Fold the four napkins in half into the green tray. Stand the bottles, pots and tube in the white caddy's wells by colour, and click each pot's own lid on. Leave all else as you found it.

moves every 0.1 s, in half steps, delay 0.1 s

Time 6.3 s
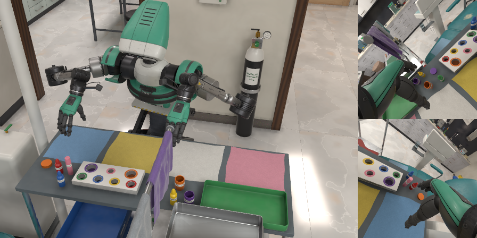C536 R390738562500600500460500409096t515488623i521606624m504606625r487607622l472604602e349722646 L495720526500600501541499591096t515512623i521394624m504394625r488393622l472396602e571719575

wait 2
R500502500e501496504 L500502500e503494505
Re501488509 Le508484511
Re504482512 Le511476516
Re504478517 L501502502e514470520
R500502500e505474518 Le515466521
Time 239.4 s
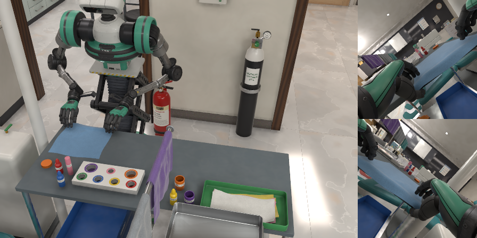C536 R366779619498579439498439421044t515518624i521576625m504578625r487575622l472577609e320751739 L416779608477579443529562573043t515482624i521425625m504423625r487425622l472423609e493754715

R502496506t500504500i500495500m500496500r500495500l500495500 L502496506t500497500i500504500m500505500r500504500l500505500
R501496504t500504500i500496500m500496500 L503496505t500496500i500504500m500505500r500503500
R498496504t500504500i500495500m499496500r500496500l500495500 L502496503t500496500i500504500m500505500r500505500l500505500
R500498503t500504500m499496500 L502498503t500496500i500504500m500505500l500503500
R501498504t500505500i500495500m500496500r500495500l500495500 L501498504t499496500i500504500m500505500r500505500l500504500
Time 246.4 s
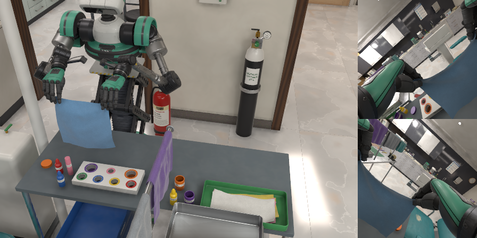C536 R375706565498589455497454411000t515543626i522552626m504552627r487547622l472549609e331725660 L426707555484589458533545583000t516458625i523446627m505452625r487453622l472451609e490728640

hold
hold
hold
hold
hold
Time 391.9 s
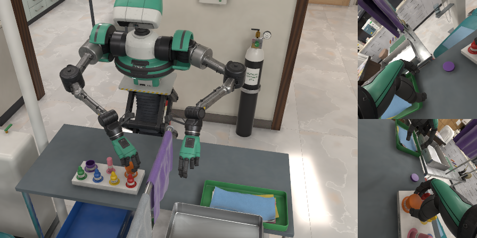C536 R451760524500600500569500428039t515518624i523572626m506572625r490543556l478542551e381704606 L507747507500600500521500598061t515491625i523415626m506415626r490460566l479461559e563694599

R501502502492500506500
R500502500
R500502500
R500504500
R500506500
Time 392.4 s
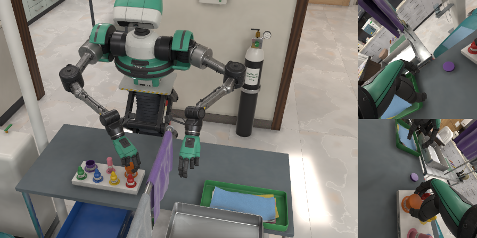C536 R451761524497600496569499428039t515518624i523572626m506572625r490543556l478542551e380703606 L507747507500600500521500598061t515491625i523415626m506415626r490460566l479461559e563694599

R500506500
R500506500
R498506501
R498506501
hold
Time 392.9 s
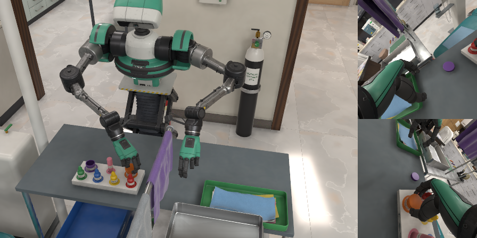C536 R451762524497600496570499428039t515518624i523572626m506572625r490543556l478542551e381704606 L507747507500600500521500598061t515491625i523415626m506415626r490460566l479461559e563694599

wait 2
R501500502
R501504502
R500506500
R500504500t501527493i499486496m500486495
R500504500
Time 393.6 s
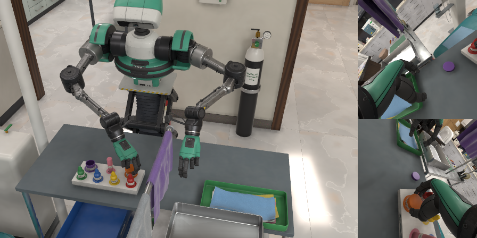C536 R451764524497600496570499428039t515518624i523572626m506572625r490543556l478542551e381705606 L507747507500600500521500598061t515491625i523415626m506415626r490460566l479461559e563694599

R500506500
R500508500
Rt503531491i497485496m500485495
R498510501t504535489i497483495m500483494
R498512501t504539487i497481495m499481493
R498512501
hold
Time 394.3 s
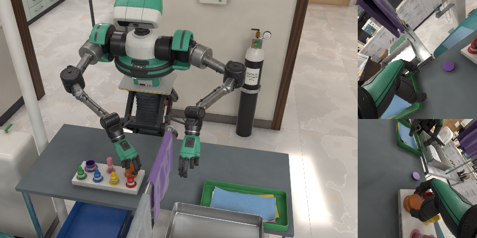C536 R451764524498600496570499428038t514518624i524571625m507572625r490543556l478542551e381705606 L507747507500600500521500598061t515491625i523415626m506415626r490460566l479461559e563694599

Rt505538487
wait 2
R497514500
hold
R497516500
R498516501
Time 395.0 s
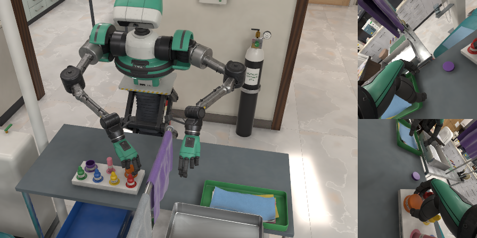C536 R451764524498600496570498428038t514518624i523571625m505572625r490543556l478542551e381706606 L506747507500600500521500598061t515491625i523415626m506415626r490460566l479461559e563694599

R498518501501500502500
hold
R497520500
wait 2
R498514501
R498510501
R497506500
R498502501
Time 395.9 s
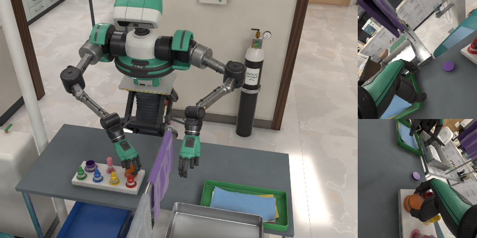C536 R451764524498600496570499428038t514518624i523571625m505572625r490543556l478542551e381706606 L506747507500600500521500598061t515491625i523415626m506415626r490460566l479461559e563695599

R498500501
R498496501
R500492500
R499490498t504531492i498484496m501485495
R500492500t504527493i498486496m501487495
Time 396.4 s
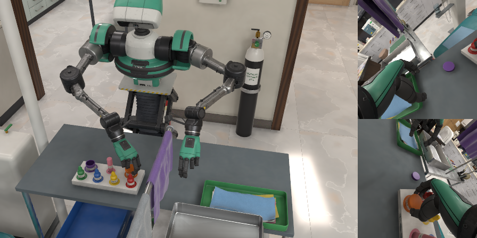C536 R451763524497600496570499428038t514518624i523571625m505572625r490543556l478542551e381705606 L507747507500600500521500598061t515491625i523415626m506415626r490460566l479461559e563694599

hold
Rm500487496
hold
hold
R500502500
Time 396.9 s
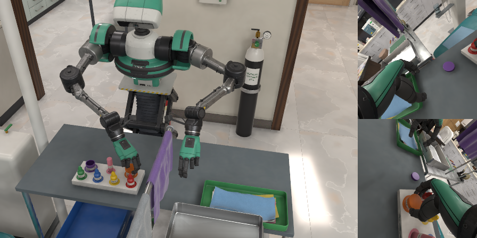C536 R451763524497600496570499428039t516518624i523571625m506572625r490543556l478542551e381705606 L507747507500600500521500598061t515491625i523415626m506415626r490460566l479461559e563694599

R500504500
R501506502t501527493
R500506500
R500506500
R500504500
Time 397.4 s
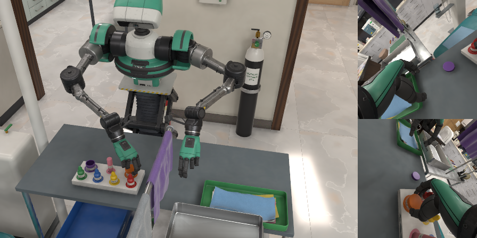C536 R451764524497600496570499428039t515518624i523571625m506572625r490543556l478542551e381705606 L507747507500600500521500598061t515491625i523415626m506415626r490460566l479461559e563694599

hold
Rt502531491i498484496m500485494
Rt502535489i498483495m500483493
Rt503539487i498481495m500481493
Rt502530492i498485496m500486495
Rt501510499i499495499m500495499
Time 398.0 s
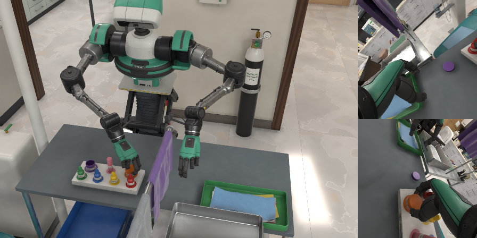C536 R451764524497600496570499428038t514518624i523571625m507572624r490543556l478542551e381706606 L506747507500600500521500598061t515491625i523415626m506415626r490460566l479461559e563694599

R500500503t501500500i500501500m499500500
R500492503t501499500i500502500m500501500
R500482500t501499500i500502500m500502500
R500468500t500498500i499502500m500502500e496478498
R500456500t500496500i499506500m500506500r500499501l500499501
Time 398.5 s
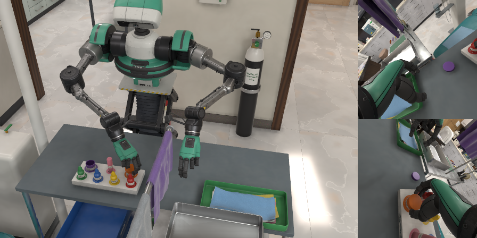C536 R451763524497600496570499428043t515515624i524573625m506574625r490543556l478542551e381705606 L507747507500600500521500598061t515491625i523415626m506415626r490460566l479461559e563694599

R498450501t500495500i500508500m500508500r500499502l501497503
R501452502t500497500m500506500r500498506l500499503
R500468500r500499504l501499505
Rr500499507l501499504
Rt500501500l500500503
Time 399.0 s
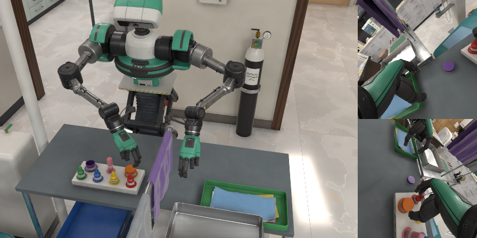C536 R451752524497600496570499428056t515511624i523582625m506582625r490541560l478540554e380699606 L507747507500600500521500598061t515491625i523415626m506415626r490460566l479461559e563694599

Rr500499503l500500502
Rr500500501l500500502
hold
R499492506502500499500 L497500500
R498480514503504498500 L492500499500504500500
R492470520505506497500 L486500498500508500500
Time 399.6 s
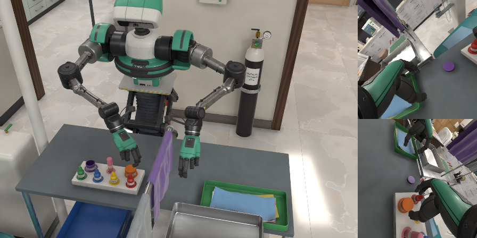C536 R451752524497600496570499428056t515511624i523582625m506582625r490540566l478539559e379699606 L506747507500600500521500598061t515491625i523415626m506415626r490460566l479461559e563694599

R486468525505508497500 L485500496500508500500
R481472528503508498500 L483502497500510500500
R476482532502510499500 L481504497500512500500
R468488535502512499500 L479506495500512500500
R459492539502514499500e446486528 L477506494500512500500
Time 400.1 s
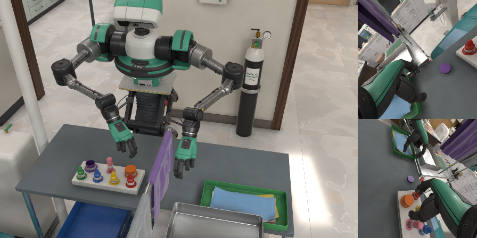C536 R448745530500600499565500424056t515511624i523582625m506582625r490540566l478539559e371696609 L503747506500600500528500596061t515491625i523415626m506415626r490460566l479461559e560695597

R449492543500516500500 L475506496500514500500
R440492547500518500500 L475506496500516500500
R434492549502520499500 L475506496500516500500
R430494549503520500500 L473510497500516500500
R427496546501520502500 L472512495500516500500
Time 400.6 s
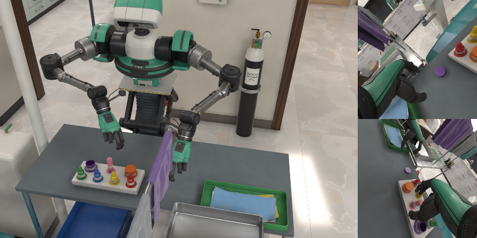C536 R433742542500600499551499414056t515511624i523582625m506582625r490540566l478539559e355694618 L496750504500600500541500591061t515491625i523415626m506415626r490460566l479461559e557696594

R425498543501520502500 L469514495500518500500
R424500538502520499500e452492558 L472516495500518500500e481502487
R425502536502520499500 L472518495498518501500
R426500534501520502500 L472520495498518501500
R426500534501522502500 L473522497500516500500
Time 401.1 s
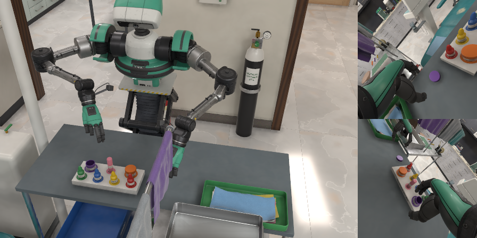C536 R414742553501600499535499406056t515511624i523582625m506582625r490540566l478539559e342693634 L488754503500600500555500583061t515491625i523415626m506415626r490460566l479461559e552698590

R427500532501520502500 L475522496500516500500
R430500529502520499500 L478524496500516500500
R431500527502520499500 L481526497500514500500
R434502524501518502500 L481526497500514500500
R438502524501516502500 L483528497500512500500
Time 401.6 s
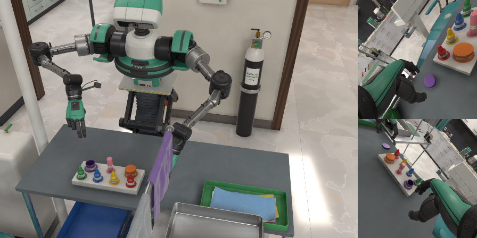C536 R395742561501600500516500401056t515511624i523582625m506582625r490540566l478539559e334693650 L482760502500600500567500574061t515491625i523415626m506415626r490460566l479461559e546702587

R443502520500516500500 L486530498498510501500
R448502520500516500500 L492530499498508501500
R453502516500514500500 L496528501
R456502514500512500500 L498524501
R461502510500510500500 L500522500
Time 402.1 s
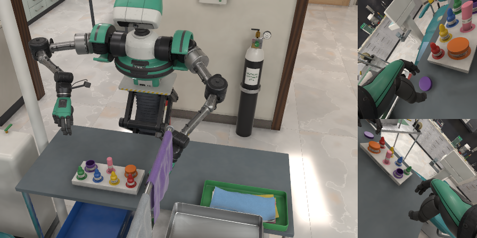C536 R380743566500600500502500400056t515511624i523582625m506582625r490540566l478539559e331693662 L479768501500600500573500568061t515491625i523415626m506415626r490460566l479461559e542706586

R471502508501506502500 L500516500
L500506500
R498500501500502500500
L500500500
hold
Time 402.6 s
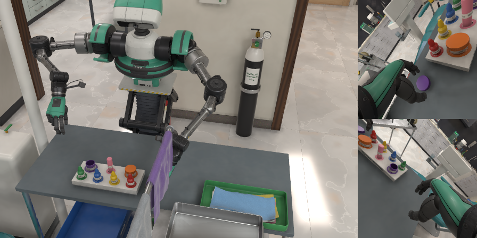C536 R374743568500600500497500400056t515511624i523582625m506582625r490540566l478539559e330692666 L479771501500600500573500568061t515491625i523415626m506415626r490460566l479461559e541707586

hold
L498502501
L498508501
L498514501
L498516501
L498514501
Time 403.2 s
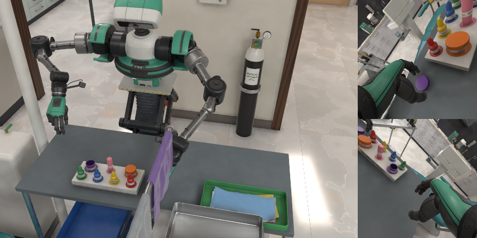C536 R374743568500600500497500400056t515511624i523582625m506582625r490540566l478539559e330692666 L478772501500600500573500568061t515491625i523415626m506415626r490460566l479461559e540708586

L500510503
hold
L500502500
hold
Lt500495500i500503500m500505500
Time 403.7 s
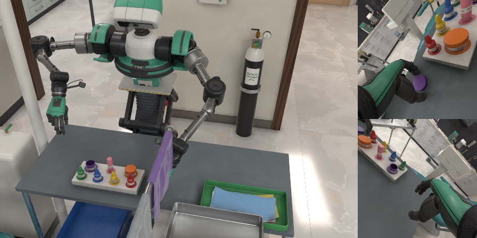C536 R374743568500600500497500400056t515511624i523582625m506582625r490540566l478539559e330692666 L478775501500600500573500568061t515491625i523415626m506415626r490460566l479461559e540709586

hold
Li500503500m500505500
Lt500496500i500504500m500506500
Lt500496500i500504500m500506500
Lt500496500i500505500m500506500
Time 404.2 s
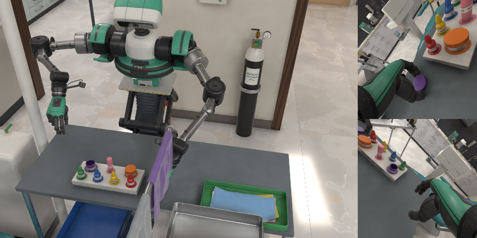C536 R374743568500600500497500400056t515511624i523582625m506582625r490540566l478539559e330692666 L478775501500600500573500568051t515486625i523419626m506422626r490460566l479461559e540709586

Lt500496500i500506500m500506500
Lt500501500i500506500m500501500
Li500507499m500500499
Lt500498499i500502499m500503499
Lt501481497i499507498m500509497r500500499l500500499
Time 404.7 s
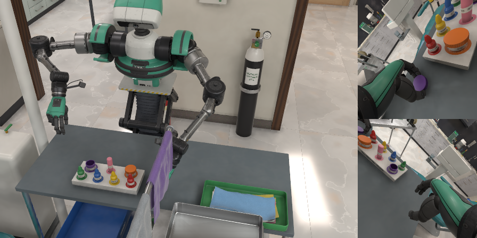C536 R374743568500600500497500400056t515511624i523582625m506582625r490540566l478539559e330692666 L478775501500600500573500568044t515486625i524427626m506426626r490460566l479461559e540709586

Lt503466492i499513497m500516495r500500497l500500497
Lt504459487i498519495m500519493
Lr500500497l501499497
Lt503461486i497521494m499521492r500500497
Ll501499498
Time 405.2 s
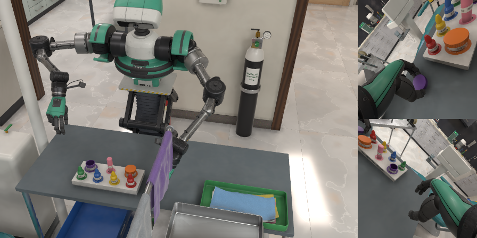C536 R374743568500600500497500400056t515511624i523582625m506582625r490540566l478539559e330692666 L478775501500600500573500568038t516481624i524428625m506428625r490460563l479461556e540709586

Lr500500497l500500498
hold
Lr500499497l500500498
hold
hold
